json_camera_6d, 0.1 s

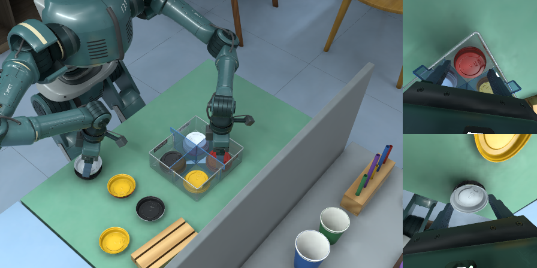R -345 83 1572, -28 65 70, 7 75 -66, 82. L 55 60 1612, -2 66 75, -1 75 -66, 85. Base. Camera 2072, 3 -66 -75
{"right": {"position": [-0.345, 0.083, 1.572], "rotation": [0.956, 0.138, 0.259, 0.072, 0.746, -0.662], "gripper": 0.082}, "left": {"position": [0.055, 0.060, 1.612], "rotation": [1.000, 0.021, 0.014, -0.007, 0.749, -0.663], "gripper": 0.085}, "base": [0.000, 0.000, 0.000]}

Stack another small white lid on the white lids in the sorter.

{"right": {"position": [-0.314, 0.059, 1.548], "rotation": [0.977, 0.061, 0.205, 0.073, 0.806, -0.588], "gripper": 0.080}, "left": {"position": [0.058, 0.026, 1.574], "rotation": [0.999, 0.027, 0.020, -0.007, 0.747, -0.665], "gripper": 0.091}, "base": [0.000, 0.000, 0.000]}
